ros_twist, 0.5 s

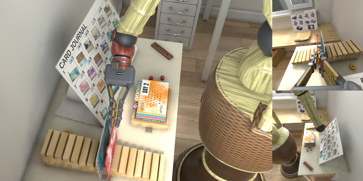R 403 368 928, -30 81 -51, 95 30 -8, 2. Camera 99 953 1876, 24 -59 -77, -90 -43 5

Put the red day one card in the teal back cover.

twist: {linear: {x: -0.004, y: -0.164, z: 0.114}, angular: {x: 0.02, y: -0.04, z: 0.00}}
gripper: {position: 0.000}
